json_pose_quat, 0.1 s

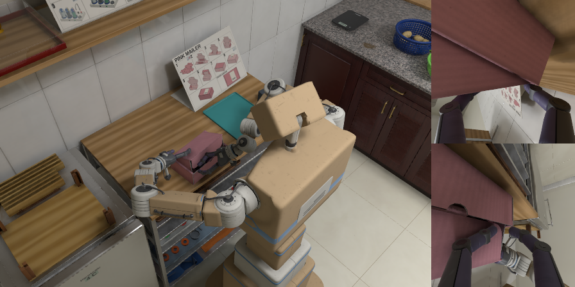R 385 78 96, 53 63 -57, -76 65 0, 20, tips 0 -19 146, 0 18 146. L 512 84 105, 21 -89 -40, 81 39 -44, 75, tips 0 46 146, 0 -45 147. Base. Camera -438 813 1484, 47 -47 -75, -71 -71 0
{"right": {"position": [0.385, 0.078, 0.096], "rotation": [0.419, -0.373, 0.804, 0.195], "gripper": 0.020, "thumb": [0.000, -0.019, 0.146], "index": [0.000, 0.018, 0.146]}, "left": {"position": [0.512, 0.084, 0.105], "rotation": [0.332, 0.339, 0.766, -0.434], "gripper": 0.075, "thumb": [0.000, 0.046, 0.146], "index": [0.000, -0.045, 0.147]}, "base": [0.000, 0.000, 0.000]}

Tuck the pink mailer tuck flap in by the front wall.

{"right": {"position": [0.385, 0.078, 0.094], "rotation": [0.420, -0.373, 0.804, 0.195], "gripper": 0.023, "thumb": [0.000, -0.022, 0.147], "index": [0.000, 0.018, 0.147]}, "left": {"position": [0.511, 0.083, 0.104], "rotation": [0.338, 0.352, 0.761, -0.428], "gripper": 0.076, "thumb": [0.000, 0.047, 0.146]}}
